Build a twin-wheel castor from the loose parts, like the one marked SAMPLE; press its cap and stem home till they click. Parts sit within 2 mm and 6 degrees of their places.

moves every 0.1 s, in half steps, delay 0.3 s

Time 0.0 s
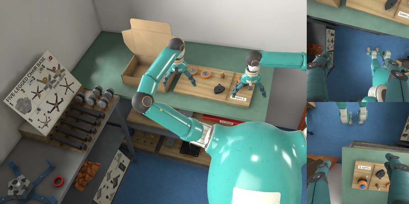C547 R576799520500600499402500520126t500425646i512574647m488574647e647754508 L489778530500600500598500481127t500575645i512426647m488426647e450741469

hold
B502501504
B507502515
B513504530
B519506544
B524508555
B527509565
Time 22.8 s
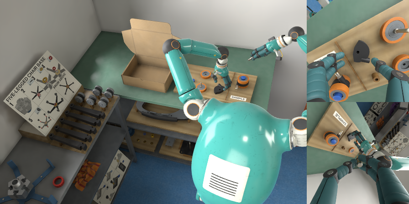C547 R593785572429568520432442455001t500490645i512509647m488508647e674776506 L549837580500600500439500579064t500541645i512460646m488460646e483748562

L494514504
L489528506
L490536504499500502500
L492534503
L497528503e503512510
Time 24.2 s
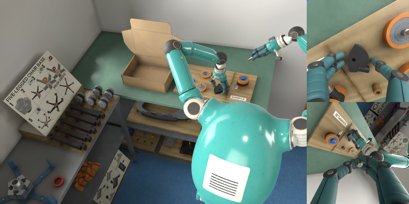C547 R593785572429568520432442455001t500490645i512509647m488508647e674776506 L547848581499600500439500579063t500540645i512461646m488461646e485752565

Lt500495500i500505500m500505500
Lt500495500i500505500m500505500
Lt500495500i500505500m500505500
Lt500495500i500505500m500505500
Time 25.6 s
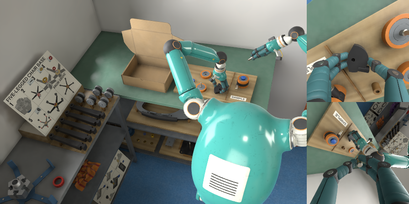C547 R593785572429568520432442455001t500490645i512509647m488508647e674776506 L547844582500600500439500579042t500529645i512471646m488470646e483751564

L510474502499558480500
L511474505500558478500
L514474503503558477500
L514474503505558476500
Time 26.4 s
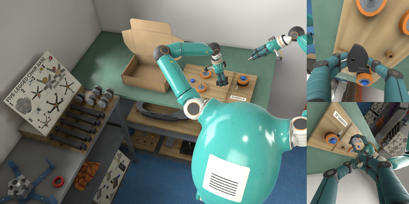C547 R593785572429568520432442455001t500490645i512509647m488508647e674776506 L552831582525597492514505599042t500529645i512471646m488470646e469758562

L514474503515554474500
L514474503516552472500
L516474504518552473500
L516474504522550472500
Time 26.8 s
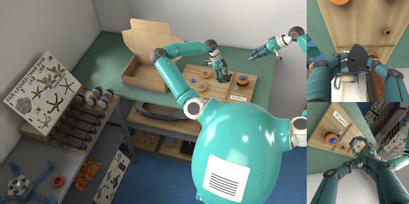C547 R593785572429568520432442455001t500490645i512509647m488508647e674776506 L556826583537592488553490584042t500529645i512471646m488470646e465761561

R498502499 L514474503523550470500
R488510502 L514474503525548471500
R478520506 L513476505525546471500
R473526508 L513476505527546470500
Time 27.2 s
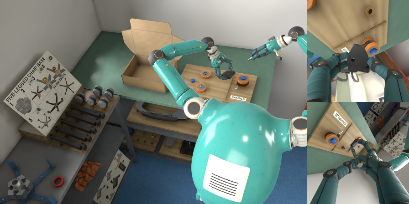C547 R593785572429568520432442455001t500490645i512509647m488508647e674776506 L559820584550585484576466556042t500529645i512471646m488470646e463763561

R471526508 L516476504527544470500
R469526507 L512478503526538474500
R469526507 L510482502522530477500
R476520505502500501500 L510482502514518486500
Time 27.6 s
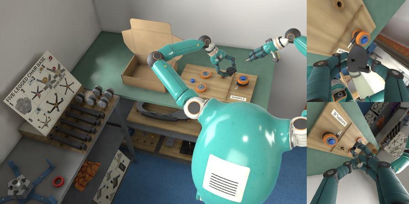C547 R588789574429568520432442455001t500490645i512509647m488508647e672778509 L562814585561576480579442519042t500529645i512471646m488470646e462764560

R486514503 L510484502507508494500
R495506502 L508488501
R497504501
R497502501 L502498501
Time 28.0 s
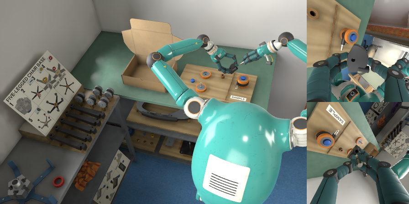C547 R582794575429568520432442455001t500490645i512509647m488508647e670780511 L565810585567571478572431495042t500529645i512471646m488470646e462764561

hold
hold
hold
hold
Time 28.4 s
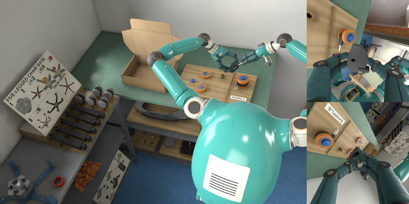C547 R582795575429568520432442455001t500490645i512509647m488508647e669781512 L566809586567571478571430495042t500529645i512471646m488470646e462764561

R500506500497500492500
R497512501495500485500
R493514501496500488500
R490514503499500493500
R488514504e494494504
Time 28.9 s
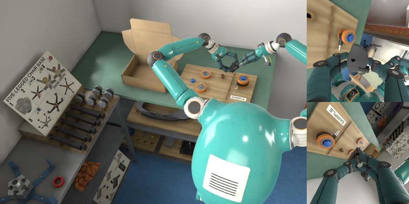C547 R582796575433572519429445456001t500490645i512509647m488508647e668779513 L566809586567571478571430495042t500529645i512471646m488470646e462764561

R485514505
R488514502t500504499m500496499
Ri500497499m500495498 Lt500477493i500522494m500523494
Rt500505498
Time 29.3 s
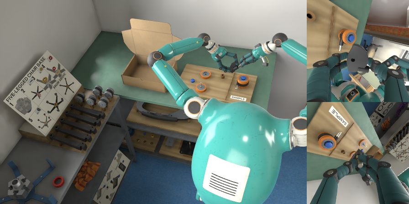C547 R580799576435574519427447456000t500491645i512508646m488508647e666778514 L565810586567571478572431495042t500528645i512470646m488469647e462764561

hold
R497504501 L503492497
R507494499
R517484496
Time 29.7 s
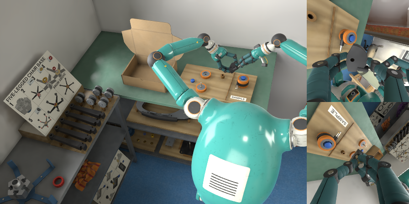C547 R579799576435574519427447456000t500491645i512508646m488508647e666778514 L565810586567571478572431494042t500527645i512470646m488468647e462764561

R519480495
R517482496t500503499i500497499m500496499
R510488497
R505494498
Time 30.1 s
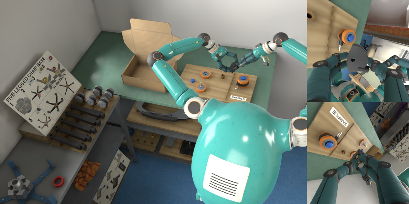C547 R582796575435574518427447456000t500491645i512509646m488508647e667777513 L566809585567571478572430495042t500528646i512470646m488470647e462764561

hold
hold
hold
hold
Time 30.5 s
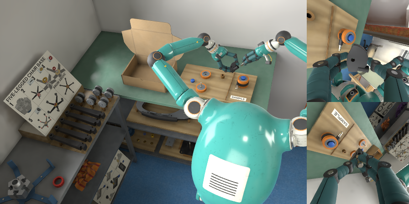C547 R583795575435574519427447456000t500491645i512509646m488508647e668776512 L566809586567571478571430495042t500528646i512471646m488470647e462764561

hold
R497506501500498511500
R497514503502496522500
R497516503503496525500
R493514501502496520500
R490514503502496512500
R488514504
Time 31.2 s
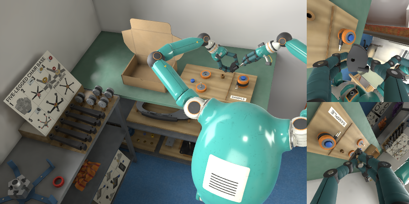C547 R583797575428567518434440455000t500491645i512509646m488508647e670784511 L566809586567571478571430495042t500528646i512471646m488470647e462764561

R485514505
R485516505
R490512503
hold
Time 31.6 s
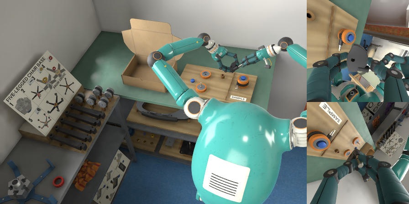C547 R580800576423561517439436453000t500491645i512509646m488508647e670788512 L566809586567571478571430495042t500528646i512471646m488470647e462764561

hold
hold
R492508503t500506497i500495498m500494497e497496503
R483518506t500507497
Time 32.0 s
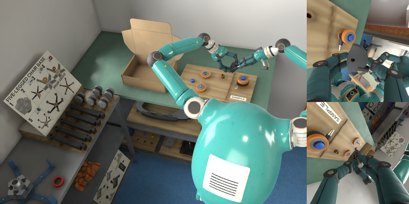C547 R579802576423561517439436453000t500491645i512509646m488508647e669789513 L566809585567571478571430495042t500528646i512471646m488470647e462764561

R478522506
R478526506t500508497i500494498m500493497
R476528505i500493498 Lt500479492i500524493m500525492
R475530507t500509496i500492498m500492497 Lt500482493i500527492m500528492
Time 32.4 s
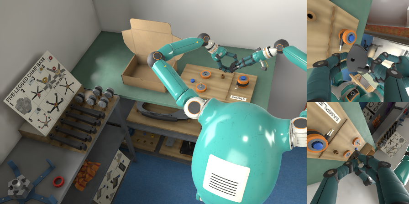C547 R576804577422561517439436453000t500492645i512508646m488507646e668789514 L565810586567571478572431494042t500527645i512469647m488468647e462764561

Lt500481492i500525493m500526493
hold
hold
R497510501
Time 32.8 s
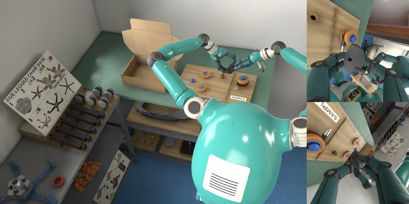C547 R574806578422560517440436453000t500493644i512509645m488507646e667790515 L564811586566572478572431494042t500522644i512464647m488462647e462765561

R507500499t500506497i500493498m500493497
R512494498
R514488497t500506498m500493497
R515486495 Lt500481492i500525494m500526494
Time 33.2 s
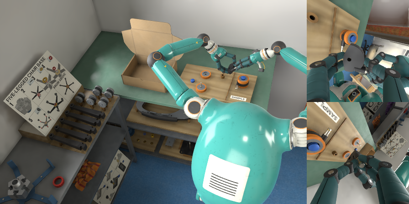C547 R574805577422560517440436453000t500493644i512509645m488508647e667790515 L565810586566571478572431493042t500521643i512463647m488462647e462765561

R514486497t500506498i500494499 Li500522495m500522495
R510490497
hold
hold
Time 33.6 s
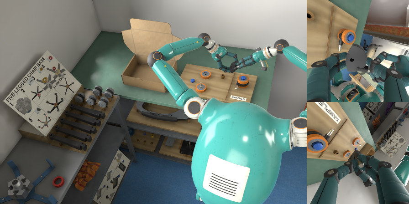C547 R577803577423561517439436453000t500492645i512509646m488507647e668789513 L566809585567571478571430494042t500526645i512469646m488468647e462764561

R500502500t500506497m500495498
R496506500t500500499i500500499m500501499
Rt500489500i500510500m500511500
Rt500483500i500514500m500518500 Lt500475490i500518496
R500498500t500483501i500517501m500519501 Lt500476491
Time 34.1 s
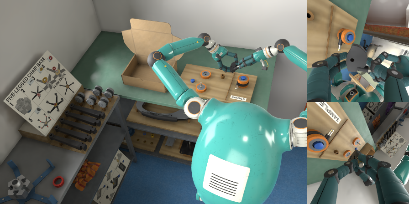C547 R578802576423561517439436453000t500492645i512509647m488506646e669789513 L566809585567571478572430495042t500527645i512469646m488468647e462764561

R504494500i500513500m500516500
R517482496i500506500m500506500e511486489 Lt500475490i500519496m500519496
R529470492m500501500 L496502500
R539456488 L481508499502502505500
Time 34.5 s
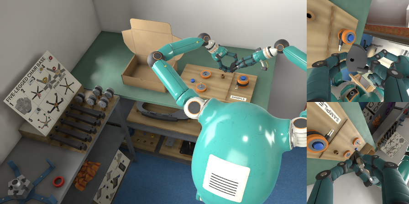C547 R578802577423561517439436453033t500474645i512525647m488525647e669789513 L566809586567571478571430495042t500527644i512469647m488468647e462764561

R545444486 L461518499504502512500
R543442485 L440528499509504530500
R536450486 L425536499517506548500
R528462490e511480485 L419540502520506558500
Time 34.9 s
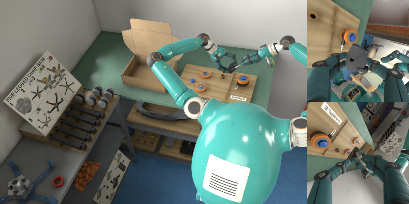C547 R586793574423561517439436453037t500473646i512526646m488527647e672785509 L561811586564574478574433493042t500526644i512468647m488467647e460765560

R517474494e506484490 L418540501519506560500
R508486497e502488496 L418540501518508561500
L419540502517508559500e516492509
L428536501514506545500e502506505
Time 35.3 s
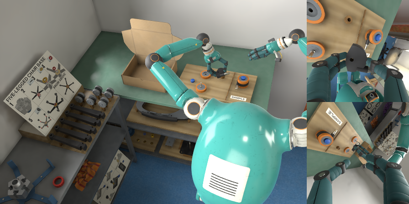C547 R592784572423561517439436453036t500473646i512526646m488526647e674780506 L544820585530595487593468484042t500526644i512468647m488467647e460764559

L439532501508504527500
L457524500503502514500
L475520498
L489512500
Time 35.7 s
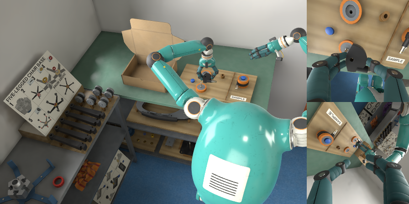C547 R592784572423561517439436453036t500473646i512526646m488526647e675780506 L527828586497600496598502478042t500526644i512468647m488467647e460765559

L496506500
L497502501
hold
hold
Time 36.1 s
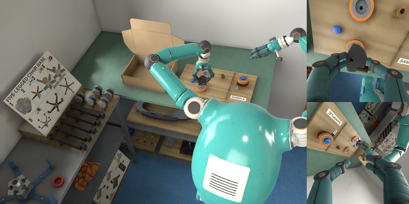C547 R592784572423561517439436453036t500473646i512526646m488526647e675780506 L523831586495600496597504478042t500526644i512468647m488467647e458766559

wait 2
L503510499
L503520499
L502522501
L502524501
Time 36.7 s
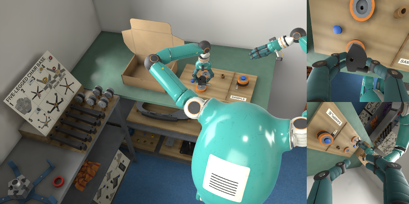C547 R592784572423561517439436453036t500473646i512526646m488526647e674780506 L523831586495600496597504478042t500526644i512468647m488467647e458766559

L500534500
L498540499
L500534500
L501524498
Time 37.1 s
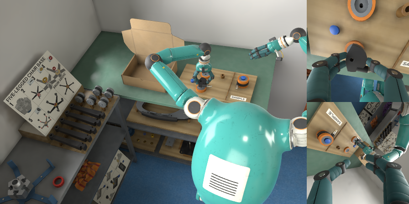C547 R592784572423561517439436453036t500473646i512526646m488526647e674780506 L524837586495600496597504478042t500526644i512468647m488467647e459767560

L500512500
hold
hold
L500502500t500487496i500510498m500510498
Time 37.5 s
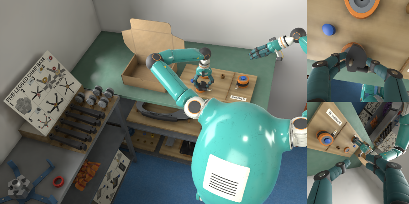C547 R592784572423561517439436453036t500473646i512526646m488526647e674780506 L524843586495600496597504478042t500526644i512468647m488467647e460767560

L500504500t500499500i500501500m500501500
Lt500501500i500499500m500499500
Lt500503500i500498500m500497500
Lt500503500i500497500m500496500
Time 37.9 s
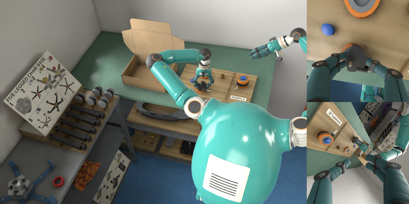C547 R592784572423561517439436453036t500473646i512526646m488526647e674780506 L524843586495600496597504478042t500526644i512468647m488467647e460767560

Lt500510501i500492500m500493500
L500498500t500519501i500482500m500486500
L500494500i500480499m500490500
L500476504t500511500i500487499m500494499
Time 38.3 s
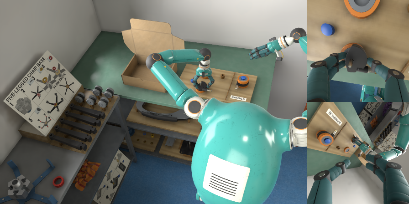C547 R592784572423561517439436453036t500473646i512526646m488526647e675780506 L524844586495600496597504478049t500530644i512465647m488463647e460767560

L504462512503500499500t500505500i500499499
L511466541503498497500i500504500
L520478573502498496500
L526488590504498495500
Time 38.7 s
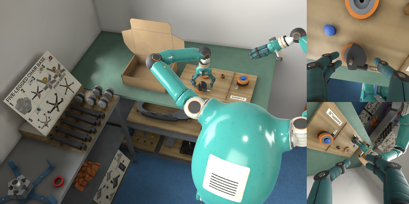C547 R592784572423561517439436453036t500473646i512526646m488526647e674780506 L524839587495600497597504478081t500548645i512448646m488453647e460766560

L528496591504498495500
L522500578503498497500
L517502565503500497500e539500520
L512506544503500497500
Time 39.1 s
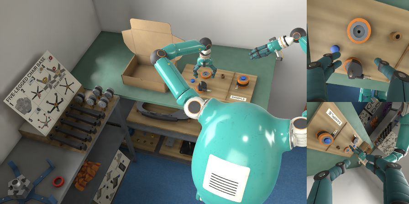C547 R592784572423561517439436453036t500473646i512526646m488526647e674780506 L529836605498600498598501479080t500549646i512451647m488452647e469762564

L507510525
L503506510
L500504504
hold
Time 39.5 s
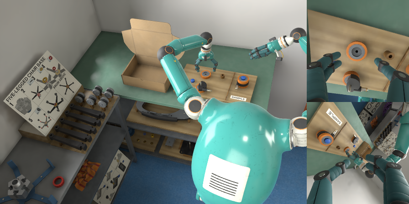C547 R592784572423561517439436453036t500473646i512526646m488526647e674780506 L531837615500600500598500480080t500549646i512451647m488452647e476762568

hold
hold
hold
hold
L497514501
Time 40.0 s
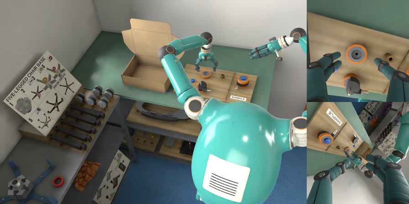C547 R592784572423561517439436453036t500473646i512526646m488526647e675780506 L531837615500600500598500480080t500549646i512451647m488452647e476762568

L496530500
L496536500
L500534500
L500530500
L500522500
